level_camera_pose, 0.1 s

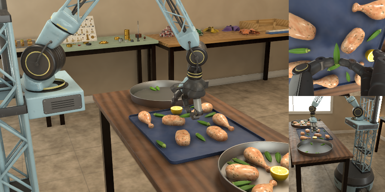R 177 542 1379, -5 98 19, -32 -19 93, 11, tips 0 -19 158, 30 111 167, 0 15 160, -30 111 167. Base. Camera 604, -1 31 95, 100 3 0
R544636595495598519468481593011t500500500i500500500m500500500r500500500 B500500500

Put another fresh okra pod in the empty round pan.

R545631607493598518465480591007t500501499i500501500m500498499
